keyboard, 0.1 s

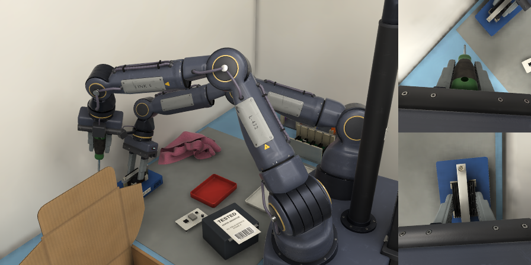R -250 873 1204, -23 93 -29, -79 -1 62, 36. L -306 664 1047, -22 96 19, 97 22 6, 32. Base. Camera 939, -2 52 86, 100 5 0

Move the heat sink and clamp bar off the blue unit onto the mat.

R> r2 x10 L> x32
